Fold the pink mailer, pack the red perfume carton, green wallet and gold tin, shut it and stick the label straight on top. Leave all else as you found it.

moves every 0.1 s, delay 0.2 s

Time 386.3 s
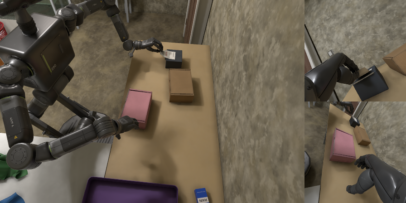C554 R474725368500600500564500577073t515503624i521591625m504590625r487591622l473593608e389687320 L520732525584553493447585504000t515458623i521448625m504447625r488453620l473451610e430671570

L486467456
L483475448501501499500
L480486442e529508484
L478495437500502500500e539512476
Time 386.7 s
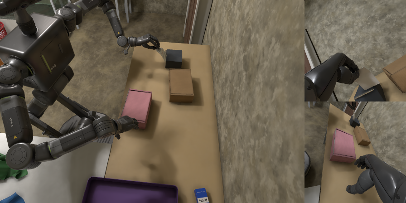C554 R474725368500600500564500577073t515503624i521591625m504590625r487591622l473593608e389687320 L514719515584553493447585504000t515459623i521449625m504447625r488452620l473451610e427668572

L478498436500502500500e544516468
L477500436500502500500e544521462
L477499437500502500500e544521455
L477499437500502500500e541524449
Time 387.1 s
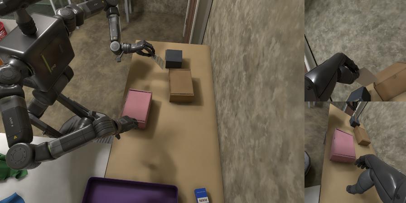C554 R474725368500600500564500577073t515503624i521591625m504590625r487591622l473593608e389687320 L505714489584553492447585506000t515459623i521449625m504447625r488452620l473451610e440673563

L477499436500502500500e538525443
L476500436500502500500e530531441
L476499436500503500500t502488495i498511495m500504498e516541443
L476499436e503553446
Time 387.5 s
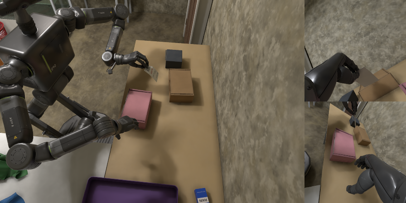C554 R474725368500600500564500577073t515503624i521591625m504590625r487591622l473593608e389687320 L496714464584553490447585507000t515459623i521449625m504447625r488452620l473451610e456682543

L477498437499502500500e491558446
L477501438499502499500e482558446
L477505439500502499500e473556446
L482506454500502500500e474542458
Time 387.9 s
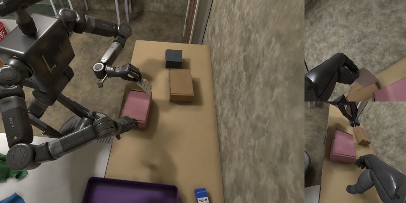C554 R474725367500600500564500577073t515503624i521591625m504590625r487591622l473593608e389687320 L487714438584554487447584508000t515459623i520449625m504448625r488452620l473451610e459701520

L490503477e485521479
Le496505496
L500499502
Li500511496m500503499
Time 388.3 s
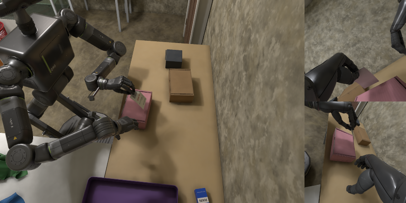C554 R474725367500600500564500577073t515503624i521591625m504590625r487591622l473593608e389687320 L480716419583554486447584509000t515459623i519449625m504448625r488452620l473451610e450718504

hold
hold
hold
L500499502
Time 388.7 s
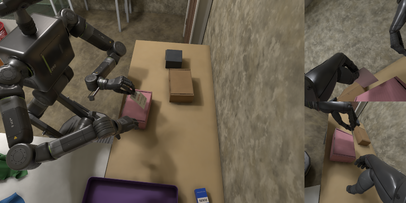C554 R474725367500600500564500577073t515503624i521591625m504590625r487591622l473593608e389687320 L480716419583553486447585509000t515459623i519449625m504448625r488452620l473451610e450718504

hold
hold
L499499502
hold
